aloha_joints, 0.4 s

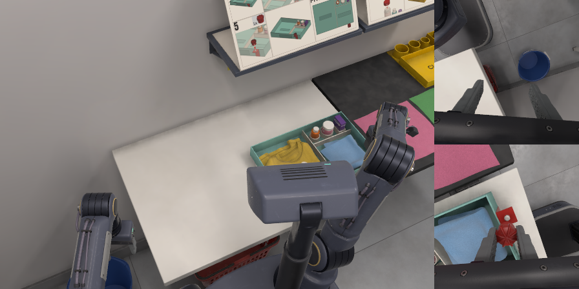R joints 2 4 -50 98 -10 63 -121, 273 -528 90, 0 0 -100, -96 30 0, 28. L joints -72 -29 -51 112 -40 96 0, 292 318 173, 0 0 -100, 43 90 0, 70. Torso joints 406. Base. Camera -293 269 1274, 57 -24 -79, -42 -91 -2
[-1.258, -0.506, -0.893, 1.948, -0.705, 1.678, -0.006, 0.64, 0.043, 0.077, -0.868, 1.713, -0.173, 1.102, -2.116, 0.26, 0.406, 0.000, 0.000, 0.000]

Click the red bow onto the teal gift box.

[-1.258, -0.506, -0.893, 1.948, -0.705, 1.678, -0.006, 0.64, 0.075, 0.099, -0.879, 1.706, -0.143, 1.086, -2.164, 0.00, 0.406, 0.000, 0.000, 0.000]
